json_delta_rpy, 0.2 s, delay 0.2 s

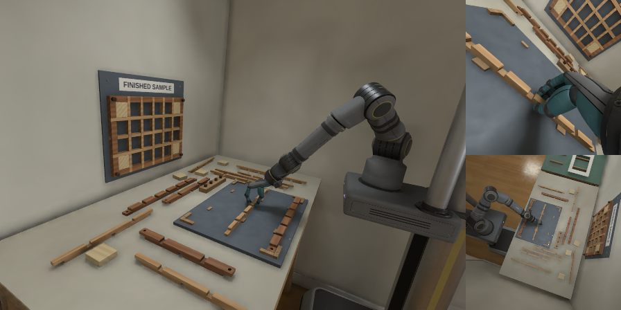R 487 219 827, 2 6 -100, 100 -4 2, 10, tips 13 28 104, 20 50 105, 6 50 105. Base. Camera 249 992 1236, 39 -88 -27, -90 -43 9

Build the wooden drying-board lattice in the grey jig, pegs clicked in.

{"arm": {"position": {"x": 2.7, "y": -2.1, "z": 11.7}, "grip": 0.19, "middle": {"middle_x": 0.0, "middle_y": 2.1, "middle_z": 0.1}}}
